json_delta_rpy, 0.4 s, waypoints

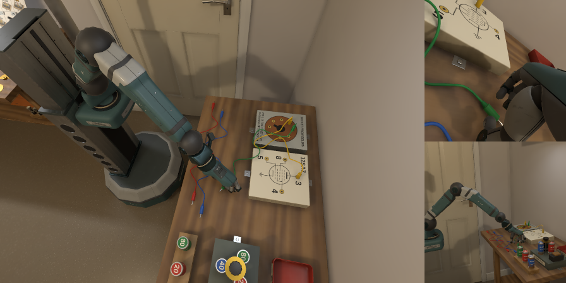R 641 -296 811, 2 -3 -100, 89 -46 3, 21, tips 16 21 106, 17 71 107, 7 43 74. Base. Camera 675 -560 1556, -13 50 -85, 98 17 -5

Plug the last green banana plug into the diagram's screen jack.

{"arm": {"position": {"x": 0.1, "y": 0.0, "z": -11.3}, "grip": 0.14, "thumb": {"thumb_x": 1.2, "thumb_y": 4.4, "thumb_z": 0.3}, "index": {"index_x": 1.3, "index_y": -8.0, "index_z": 0.1}, "middle": {"middle_x": 0.0, "middle_y": 0.0, "middle_z": -0.1}}, "base": {"forward": 0.1, "left": 0.0, "turn_left": 0.0}}
